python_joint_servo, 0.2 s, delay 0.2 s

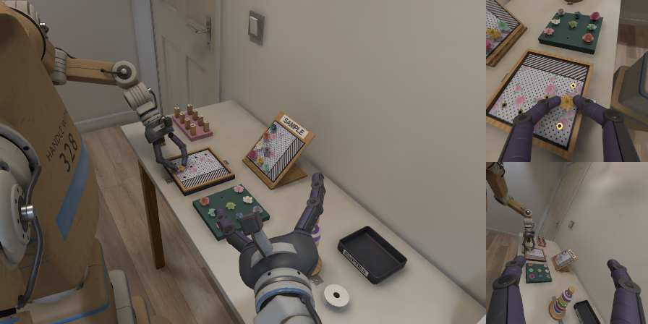R joints -2 53 22 123 -56 33 126, 350 -233 373, 35 93 -7, 86 -29 43, 126, tips 0 -74 146, 0 74 147. L joints -2 54 -11 97 -58 -1 118, 341 316 38, 34 -58 -74, -87 -49 -1, 18, tips 0 17 146, 0 -17 146. Torso joints 568. Base. Camera 157 -562 718, 33 73 -60, 92 -38 5
right.servo_j([-0.034, 0.926, 0.391, 2.143, -0.979, 0.581, 2.194])
right.gripper.move(0.126)
right.move_thumb(0.000, -0.074, 0.146)
right.move_index(0.000, 0.074, 0.147)
left.servo_j([-0.035, 0.945, -0.185, 1.696, -1.006, -0.024, 2.053])
left.gripper.move(0.018)
left.move_thumb(0.000, 0.017, 0.146)
left.move_index(0.000, -0.017, 0.146)
torso.move(0.568)
base.move(0.000, 0.000, 0.000)

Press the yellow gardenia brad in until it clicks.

right.servo_j([-0.035, 0.926, 0.392, 2.143, -0.979, 0.581, 2.194])
left.servo_j([0.079, 0.956, -0.256, 1.610, -1.094, 0.045, 1.962])
left.gripper.move(0.011)
left.move_thumb(0.000, 0.014, 0.145)
left.move_index(0.000, -0.013, 0.145)
